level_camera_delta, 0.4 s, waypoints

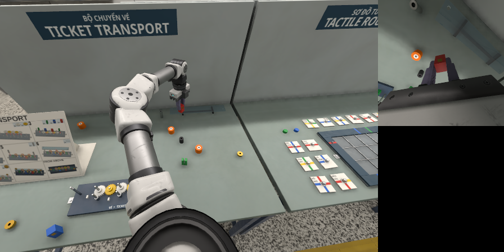R -46 521 653, 1 100 1, 59 -1 81, 25. Base. Camera 1471, 0 72 69, 100 0 0

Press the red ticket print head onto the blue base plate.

R500492500500500500476 B500500500
